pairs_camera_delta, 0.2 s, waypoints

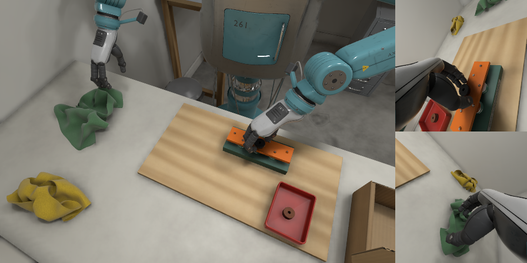R -250 -165 688, 3 55 83, -46 75 -48, 60, tips 15 9 125, 21 84 125, 4 84 126. L 162 27 592, 6 56 82, 89 -40 21, 32, tips 15 -23 124, 24 -70 125, 6 -70 125. Base. Camera 592, -5 -56 -83

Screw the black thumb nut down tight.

R: position x=+0 y=+0 z=+0 grip=+1 thumb thumb_x=+0 thumb_y=-1 thumb_z=+0 index index_x=+0 index_y=+1 index_z=+0 middle middle_x=+0 middle_y=+0 middle_z=+0 | L: position x=+0 y=+1 z=+0 rotation rx=-0.7 ry=-10.4 rz=-14.8 grip=-1 thumb thumb_x=+0 thumb_y=+0 thumb_z=+0 index index_x=+0 index_y=+0 index_z=+0 middle middle_x=+0 middle_y=-1 middle_z=+0 | base forward=+0 left=+0 turn_left=+0.0
